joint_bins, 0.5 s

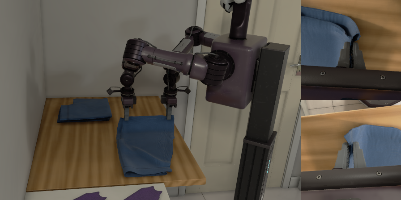R joints 93 18 -109 113 -72 -5 145, 358 -32 73, 1 -1 -100, -63 78 -1, 9. L joints 100 20 -121 84 -64 12 14, 526 104 72, 0 0 -100, 63 -78 0, 4. Torso joints 738. Base. Camera -322 1469 813, 43 -82 -37, -87 -48 6

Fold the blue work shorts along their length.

161 86 118 133 125 146 172 11 141 168 133 170 142 113 127 0 125 128 128 128
